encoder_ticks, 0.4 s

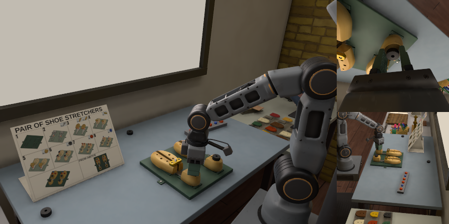R joints -24 -5 130 0 53 171, 342 125 76, 2 1 -100, -55 83 -1, 32. Torso joints 327. Base. Camera -50 773 600, 57 -72 -40, -77 -64 5
1775,1994,3531,2046,2654,3988,32,327,0,0,2048

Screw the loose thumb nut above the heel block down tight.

1770,1990,3536,2038,2648,3986,38,327,0,0,2048
